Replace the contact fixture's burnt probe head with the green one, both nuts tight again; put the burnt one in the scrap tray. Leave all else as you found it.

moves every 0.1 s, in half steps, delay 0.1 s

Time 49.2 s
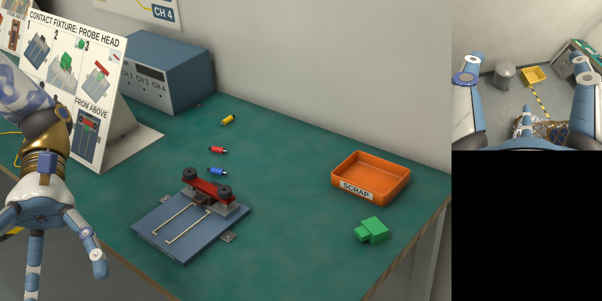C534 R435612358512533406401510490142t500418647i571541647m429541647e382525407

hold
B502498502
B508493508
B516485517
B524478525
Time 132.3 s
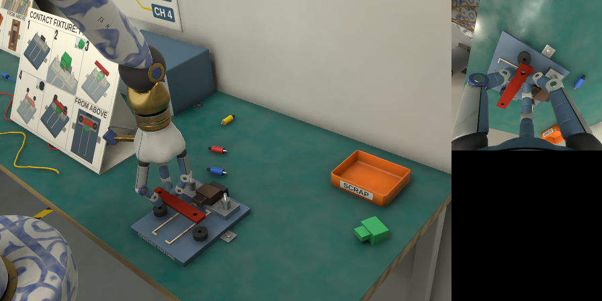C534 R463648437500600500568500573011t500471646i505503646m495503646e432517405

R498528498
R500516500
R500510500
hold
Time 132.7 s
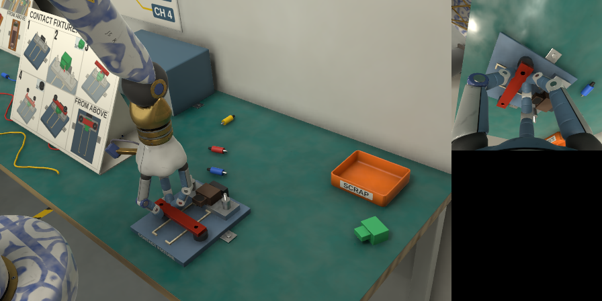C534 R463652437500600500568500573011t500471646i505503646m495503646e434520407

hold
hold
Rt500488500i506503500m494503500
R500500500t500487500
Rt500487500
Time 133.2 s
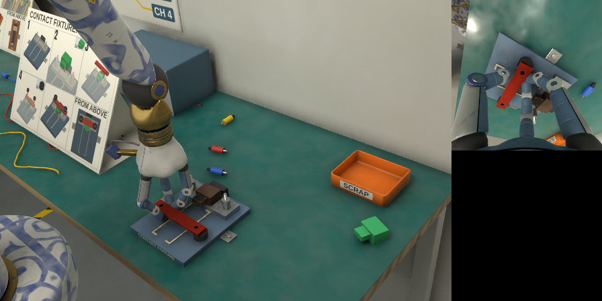C534 R463652437500600500568500574020t500463646i508504646m492504645e434520408

Rt500492500i505504500m495504500
Rt500500501i505504500m494504500
Rt500503500i506504499m494504500
Rt500504500i507504500m492505501
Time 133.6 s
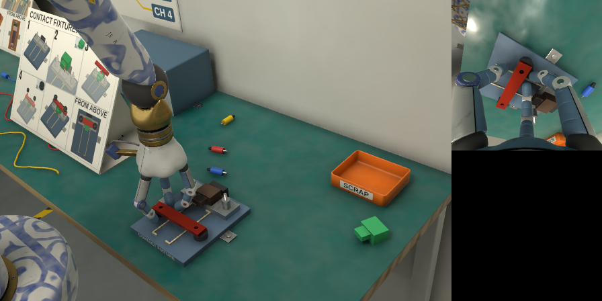C534 R463652437500600500568500574033t500458647i513508646m486508646e434520408

Ri508504501m493504501
hold
hold
hold
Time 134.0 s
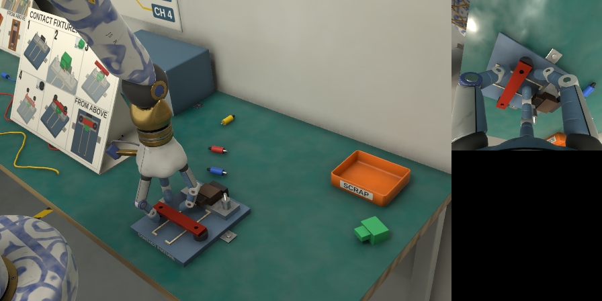C534 R463652437500600500568500574042t500460646i521512646m479512647e434520408

R502488500502502498500t500505500i510506500m491505500
R504472501505510497500t500504500i510506500m490506500
R512458500514530490500
R520452502525552484500
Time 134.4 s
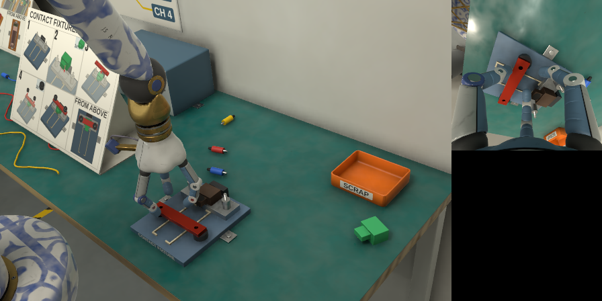C534 R464647438504600505575494566053t500464646i530517647m471517647e431516404

R528456503538570480500
R532464504548580482500
R534478504551578487500
R534490504552572491500
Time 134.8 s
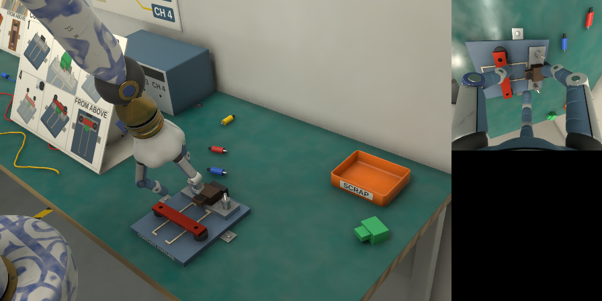C534 R471639439526592529595470511055t500464646i531518647m469518647e429510393

R533506508545556496500
R530520514537542498500
R518524513524524500500
R508518510
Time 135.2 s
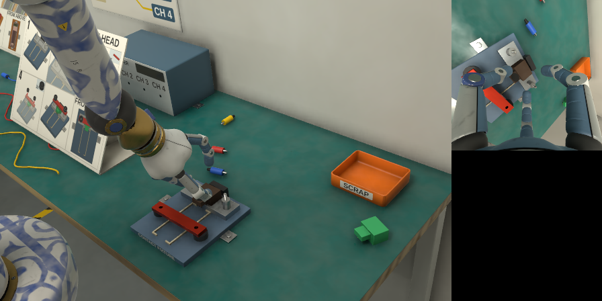C534 R478642441539582541591471472055t500464646i531518647m469518647e444516385

R501510504504500501500
R502506502502500500500
R502504502
R500502502
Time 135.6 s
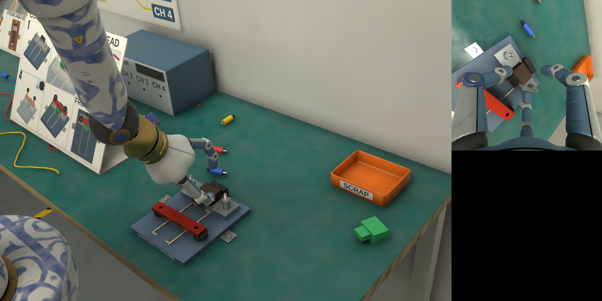C534 R478644442539582542591471471055t500464646i531518647m469518647e447518385

hold
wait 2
R502506502
R503512505
R505520505
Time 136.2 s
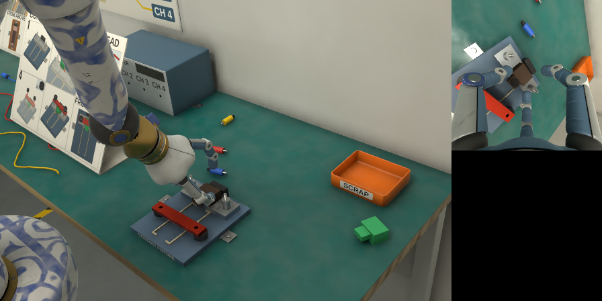C534 R478645442539582542591471471055t500464646i531518647m469518647e448519386

R507524505
R505518505
R503512505
hold
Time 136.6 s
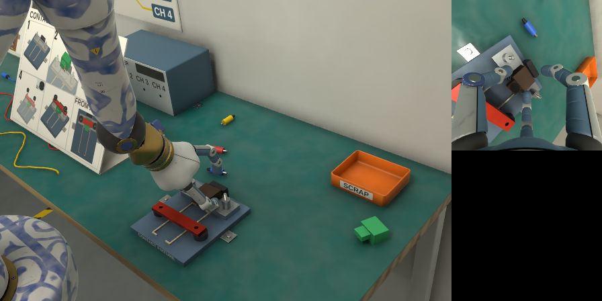C534 R479649444539582542591471471055t500464646i531518647m469518647e452522388

hold
R500500500
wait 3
Rt500504502m503498501
Rt500505501
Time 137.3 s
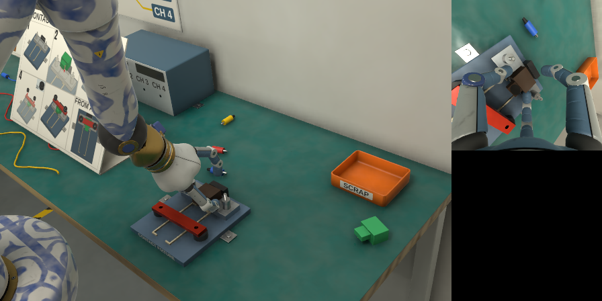C534 R480650444539582542591471471055t500465647i531518647m469518647e453523388

Rt500506501m503498501
Rt500506501m504497500
Rt500506501m505497500
Rt500506501
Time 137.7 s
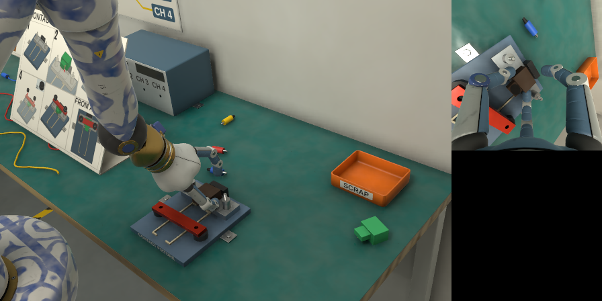C534 R480650444539582542591471471049t500471648i531518647m472516648e453523388

Rm505497500
Rt500506500m505496499
Rt500506500
Rt500507500
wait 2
R504490501
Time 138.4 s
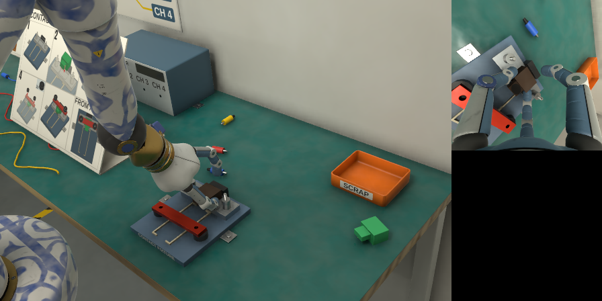C534 R479649444539582542591472471047t500473651i531518647m473517649e453523388

R504476501
R504456501
R512442500
R548448506500504500500
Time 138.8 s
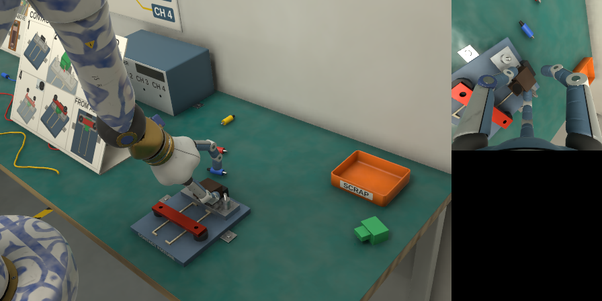C534 R481641444539582542591471471047t500474651i531518647m473518649e445516385

R589462512500508500500
R611478516500510500500
R615486516500510500500
R617492517500510500500
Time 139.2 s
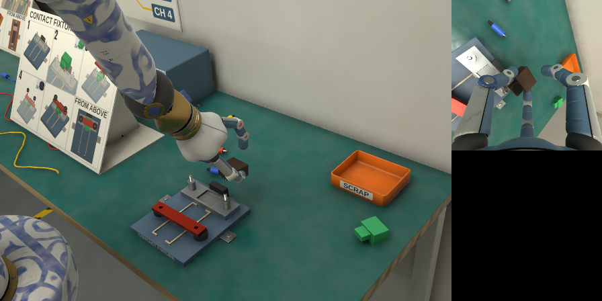C534 R499636446541582540590472466047t500474651i531518647m473518649e446517386

R615498516500510500500
R617500517500510498500
R615502516500510498500
R615504515502512498500
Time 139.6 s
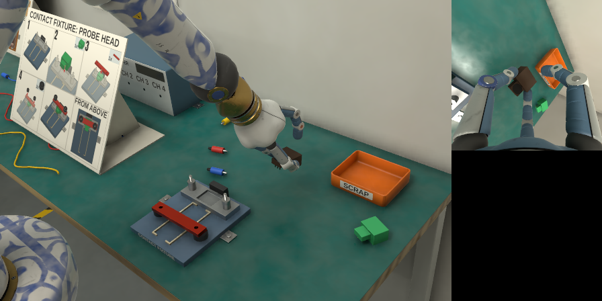C534 R524635449543582537587472460047t500474651i531518647m473518649e453526394

R615506516502512498500
R615512516500510498500
R607516515500510498500
R591522512502510498500
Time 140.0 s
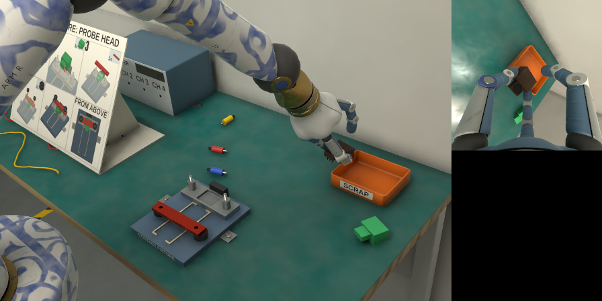C534 R549637453546582534584473453047t500474651i531518647m473518649e462540403

R567526510
R540524505501504496500
R518518501
R506512501
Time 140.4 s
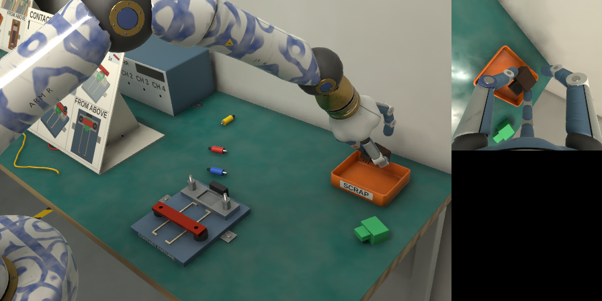C534 R561641454548582532582472450047t500474651i531518647m473518649e467551406

hold
R500502498
hold
R500500500
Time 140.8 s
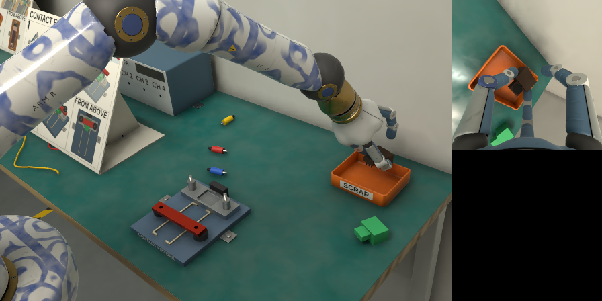C534 R562643454548581532582472449047t500474651i531518647m473518649e467551406

hold
hold
hold
R496510497
R495524495
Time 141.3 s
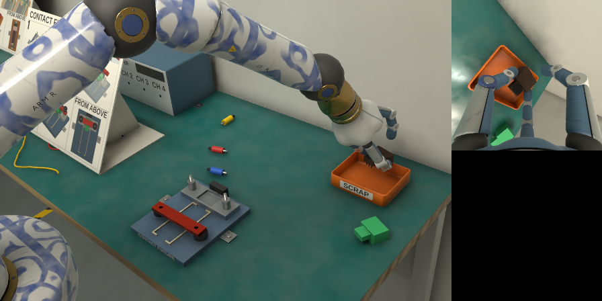C534 R561644454548581533582472449047t500474651i531518647m473518649e467551406

R495534493
R497538495
R498532498
R500522500
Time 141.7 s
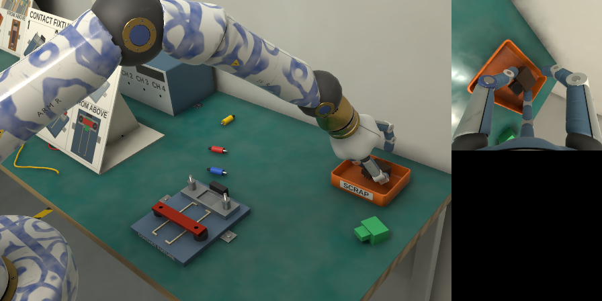C534 R561651453548581533582472449047t500474651i531518647m473518649e469555405

hold
R500502500
hold
hold
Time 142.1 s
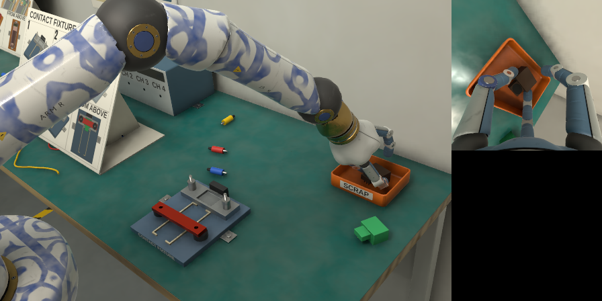C534 R561652453548581533582472449047t500474651i531518647m473518649e470556405

Rt500503499m502497499
Rt500499500m500500501
Ri501501500m499500500
R500498500t500498500i502501500m499501500
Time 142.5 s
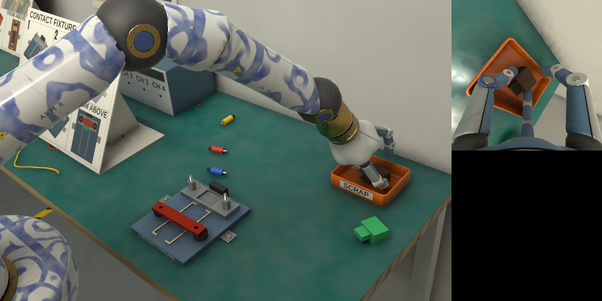C534 R561652453548581533582472449049t500473651i531518647m472519649e470556405

R498488498t500498499i503502500m498501499
R495476495t500497499i503502500m498501499
R491460494t500493498i507504500m495502499
R488448488t500490497i508505500m495501499
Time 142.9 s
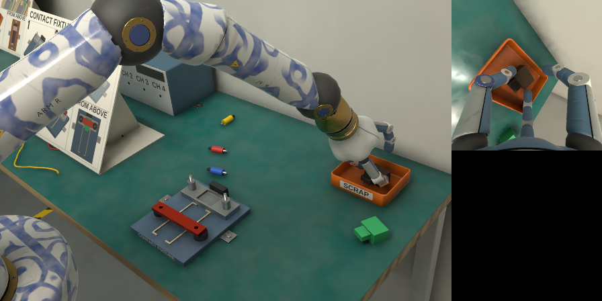C534 R560647453549581533581472449056t500469650i535520647m469520648e468551404

R476446461500506502500t500494497i506503500m497499499
R468454431498512502500t500498498i502501500m501498499
R463470410498516502500t500502499i498499500m503497499
R463486402498518502500i497498500
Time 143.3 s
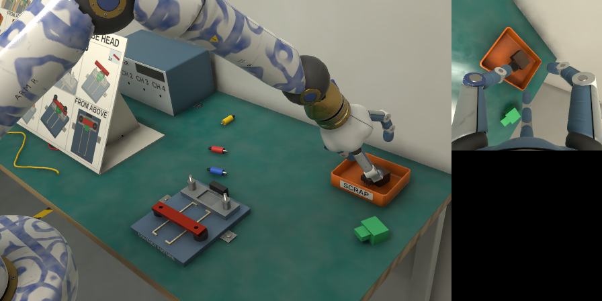C534 R554638440551581529578472444064t500463647i540523647m468519647e462538398

R465496398498520502500i496498500
R468504407500518502500i496498500
R475514422500516500500i496497500
R486522441498512500500i495497500
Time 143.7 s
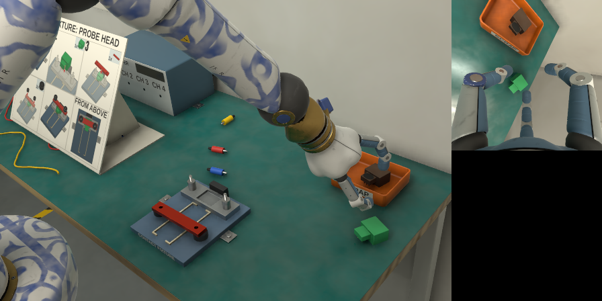C534 R547639420554581522570472434058t500465647i535521647m469518647e460530388

R493522468498508502500i495497500
R500518488
R503510496
R502506498
